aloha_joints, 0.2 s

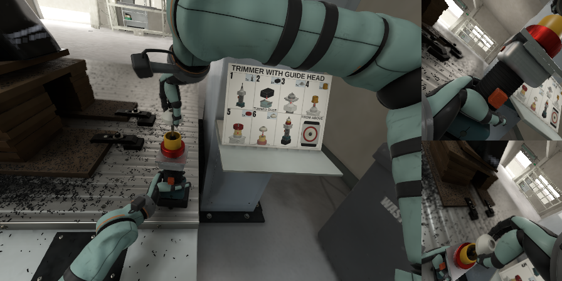R joints 140 66 -90 105 116 -89 92, 562 -106 308, 2 0 -100, 100 9 2, 39, tips 13 12 104, 18 64 105, 3 64 105. L joints 46 10 -33 96 40 -26 88, 561 -137 98, 0 -100 0, -100 0 1, 21, tips 10 -11 107, 21 -48 99, 4 -41 98. Torso joints 118. Base. Head -24 20. Camera 244 -39 483, 71 -38 -59, -39 -91 12
[0.798, 0.167, -0.571, 1.674, 0.696, -0.446, 1.536, 0.26, 0.010, -0.011, 0.107, 0.021, -0.048, 0.099, 0.004, -0.041, 0.098, 2.436, 1.151, -1.577, 1.838, 2.033, -1.555, 1.602, 0.49, 0.013, 0.012, 0.104, 0.018, 0.064, 0.105, 0.003, 0.064, 0.105, 0.118, 0.000, 0.000, 0.000, -0.419, 0.349]

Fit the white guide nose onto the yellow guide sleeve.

[0.799, 0.170, -0.572, 1.675, 0.694, -0.441, 1.531, 0.07, 0.011, -0.029, 0.106, 0.017, -0.035, 0.094, 0.004, -0.032, 0.092, 2.425, 1.151, -1.580, 1.857, 2.012, -1.543, 1.618, 0.30, 0.015, 0.046, 0.094, 0.017, 0.042, 0.099, 0.004, 0.052, 0.102, 0.118, 0.000, 0.000, 0.000, -0.419, 0.350]
